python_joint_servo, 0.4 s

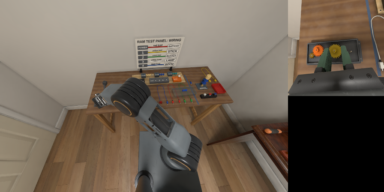R joints -59 44 94 -79 34 -64, 445 449 116, 71 13 -69, 17 -98 -1, 27. Torso joints 467. Base. Camera 12 167 724, 58 0 -82, 1 -100 0
arm.servo_j([-1.035, 0.762, 1.648, -1.373, 0.586, -1.125])
arm.gripper.move(0.027)
torso.move(0.467)
base.move(0.000, 0.000, 0.000)

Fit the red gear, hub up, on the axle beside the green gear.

arm.servo_j([-0.935, 0.590, 1.979, -1.581, 0.585, -0.852])
